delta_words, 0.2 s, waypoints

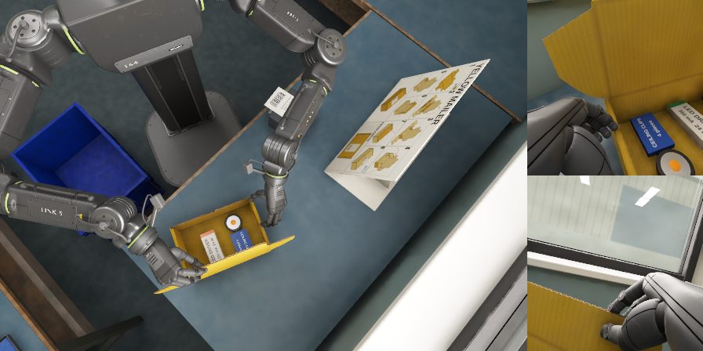R -128 762 5, 66 73 -14, 34 -46 -82, 0, tips 14 35 104, 20 46 106, 2 42 106, -11 41 103, -23 41 92. L -8 955 159, -49 85 -19, -43 -4 90, 60, tips 14 -3 104, 17 -76 105, 3 -75 105, -10 -75 102, -23 -77 91. Base. Camera 1045, 1 96 26, 100 -1 0

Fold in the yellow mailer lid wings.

R left 7 down 8 away 18 tipnear 11 tipright 5 open 1t502526486i496484492m502490495r501495497l501498499 L left 1 down 2 close 1t497499500i500500501m500500500r500500500l500500500 B500500500
